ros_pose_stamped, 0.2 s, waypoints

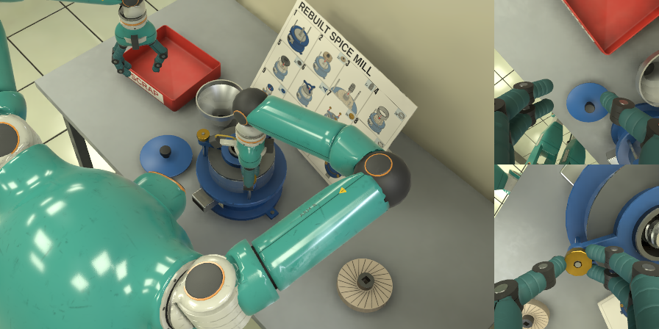R 365 -56 170, 0 0 -100, 84 55 0, 19, tips 0 -19 144, 12 17 146, -12 17 146. L 441 318 203, 0 1 -100, 66 -75 -1, 48, tips 0 33 146, 12 -32 146, -12 -32 146. Base. Camera -293 -529 1382, 46 34 -82, 60 -80 1
right_pose: {position: {x: 0.3655, y: -0.0562, z: 0.1695}, orientation: {x: -0.476, y: -0.879, z: 0.001, w: 0.001}}
right_gripper: {position: 0.0187}
right_thumb: {thumb_x: 0.0000, thumb_y: -0.0188, thumb_z: 0.1444}
right_index: {index_x: 0.0115, index_y: 0.0170, index_z: 0.1463}
right_middle: {middle_x: -0.0115, middle_y: 0.0171, middle_z: 0.1462}
left_pose: {position: {x: 0.4411, y: 0.3176, z: 0.2031}, orientation: {x: -0.937, y: -0.350, z: -0.002, w: 0.004}}
left_gripper: {position: 0.0482}
left_thumb: {thumb_x: 0.0000, thumb_y: 0.0334, thumb_z: 0.1455}
left_index: {index_x: 0.0115, index_y: -0.0319, index_z: 0.1465}
left_middle: {middle_x: -0.0115, middle_y: -0.0319, middle_z: 0.1462}
base: {forward: 0.0000, left: 0.0000, turn_left: 0.000}

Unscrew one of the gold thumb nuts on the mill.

right_pose: {position: {x: 0.3662, y: -0.0569, z: 0.1705}, orientation: {x: -0.253, y: -0.967, z: 0.001, w: 0.001}}
right_gripper: {position: 0.0038}
right_thumb: {thumb_x: 0.0000, thumb_y: 0.0119, thumb_z: 0.1272}
right_index: {index_x: 0.0115, index_y: -0.0082, index_z: 0.1347}
right_middle: {middle_x: -0.0115, middle_y: -0.0081, middle_z: 0.1347}
left_gripper: {position: 0.0488}
left_thumb: {thumb_x: 0.0000, thumb_y: 0.0339, thumb_z: 0.1456}
left_index: {index_x: 0.0115, index_y: -0.0323, index_z: 0.1466}
left_middle: {middle_x: -0.0115, middle_y: -0.0323, middle_z: 0.1462}
base: {forward: -0.0001, left: 0.0001, turn_left: 0.000}
